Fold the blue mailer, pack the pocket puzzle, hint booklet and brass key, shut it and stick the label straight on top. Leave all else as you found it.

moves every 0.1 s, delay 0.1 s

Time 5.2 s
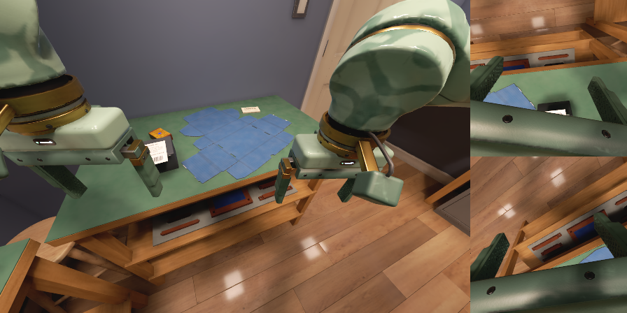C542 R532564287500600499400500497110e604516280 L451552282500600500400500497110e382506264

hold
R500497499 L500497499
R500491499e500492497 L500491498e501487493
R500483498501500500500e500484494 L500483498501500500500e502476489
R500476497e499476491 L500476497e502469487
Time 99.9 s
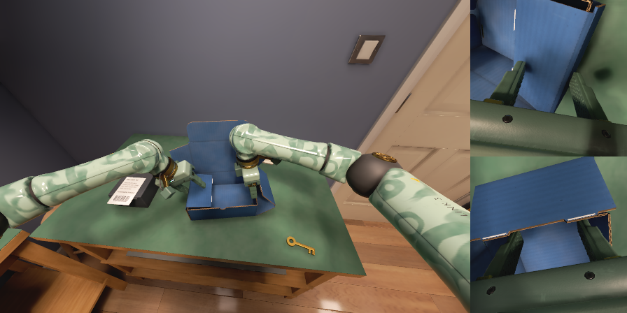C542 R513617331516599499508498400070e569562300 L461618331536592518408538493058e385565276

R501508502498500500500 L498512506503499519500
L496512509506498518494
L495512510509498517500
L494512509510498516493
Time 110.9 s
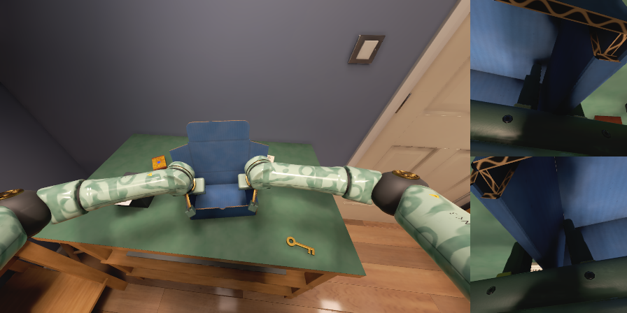C542 R512629340496590544400500493037e582569293 L456632337497591542400500492021e395570282

R500500501
hold
R500500501500500500468
R500499501
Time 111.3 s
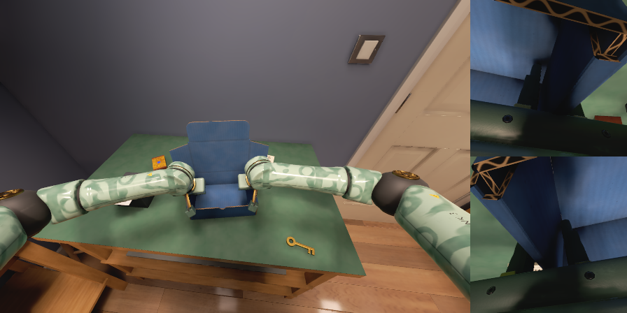C542 R513629341497590544400500493009e582569293 L456632337497591542400500492021e395570282

R499497500
R499496500
R499495500
hold
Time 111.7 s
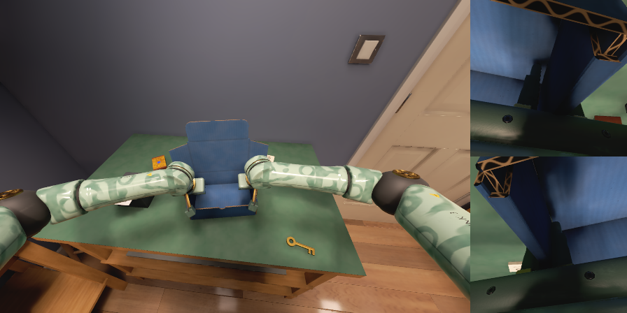C542 R513628340498590544400501493009e582569294 L455632337497591542400501492021e395570282

hold
hold
R499504501500500502507
R499509501
R499513500
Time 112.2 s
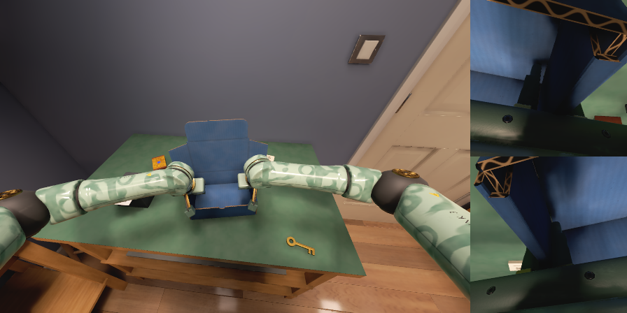C542 R513629341497590544400500493009e582569293 L456632337497591542400501492021e395570282

R499515500499500500507
R499517500
R500515500
R499514500
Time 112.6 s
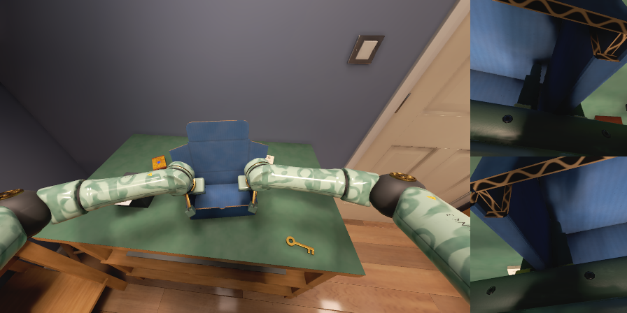C542 R512632341497590544400500492010e582571293 L455632337497591542400501492021e395570282

R499515500
hold
hold
hold
